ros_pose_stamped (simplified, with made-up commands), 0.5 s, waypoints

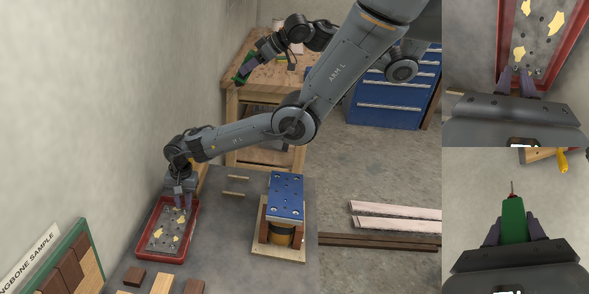R 532 -14 1214, 68 32 -66, -43 90 0, 46. L 484 345 871, 0 0 -100, 85 53 0, 22. Base. Camera -82 817 1564, 55 -63 -55, -75 -66 0
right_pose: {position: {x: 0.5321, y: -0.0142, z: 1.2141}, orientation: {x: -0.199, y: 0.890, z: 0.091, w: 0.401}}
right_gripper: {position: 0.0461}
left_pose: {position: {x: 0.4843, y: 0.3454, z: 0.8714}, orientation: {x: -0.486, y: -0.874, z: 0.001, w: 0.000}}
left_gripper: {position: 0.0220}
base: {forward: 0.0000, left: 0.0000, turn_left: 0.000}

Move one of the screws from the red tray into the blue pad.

right_pose: {position: {x: 0.5319, y: -0.0142, z: 1.2153}, orientation: {x: -0.201, y: 0.889, z: 0.090, w: 0.401}}
right_gripper: {position: 0.0363}
left_pose: {position: {x: 0.4839, y: 0.3448, z: 0.8517}, orientation: {x: -0.487, y: -0.874, z: 0.001, w: 0.000}}
